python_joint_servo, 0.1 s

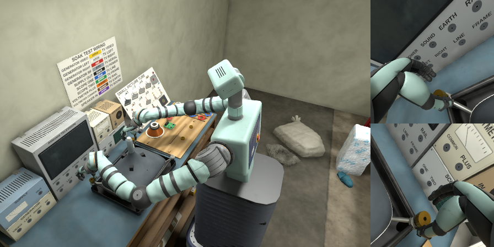R joints 73 13 -46 62 55 -81 59, 642 30 876, 1 0 -100, 95 30 0, 53, tips 8 5 104, 20 71 106, 6 70 105. L joints 55 53 -33 72 65 -77 57, 659 363 875, 0 0 -100, -98 -21 0, 51, tips 19 -7 105, 20 -71 105, 5 -70 106. Torso joints 223. Base. Camera -99 873 1868, 32 -71 -63, -91 -41 0
right.servo_j([1.268, 0.234, -0.796, 1.087, 0.966, -1.409, 1.032])
right.gripper.move(0.053)
right.move_thumb(0.008, 0.005, 0.104)
right.move_index(0.020, 0.071, 0.106)
right.move_middle(0.006, 0.070, 0.105)
left.servo_j([0.956, 0.916, -0.582, 1.264, 1.142, -1.336, 0.999])
left.gripper.move(0.051)
left.move_thumb(0.019, -0.007, 0.105)
left.move_index(0.020, -0.071, 0.105)
left.move_middle(0.005, -0.070, 0.106)
torso.move(0.223)
base.move(0.000, 0.000, 0.000)

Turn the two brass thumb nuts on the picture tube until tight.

right.servo_j([1.304, 0.185, -0.801, 0.995, 0.954, -1.370, 1.012])
right.gripper.move(0.055)
right.move_thumb(0.015, 0.004, 0.104)
right.move_middle(0.006, 0.071, 0.105)
left.servo_j([0.971, 0.913, -0.576, 1.196, 1.154, -1.303, 0.930])
left.gripper.move(0.055)
left.move_thumb(0.012, -0.004, 0.104)
left.move_middle(0.005, -0.071, 0.105)
base.move(0.000, 0.000, 0.001)
